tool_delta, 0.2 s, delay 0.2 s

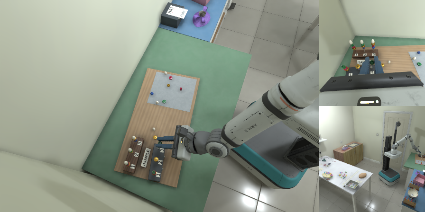R -34 762 179, -82 55 15, 18 1 98, 13. Camera 900, -4 92 39, 100 5 0

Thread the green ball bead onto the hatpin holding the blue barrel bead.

R503447507501500500487
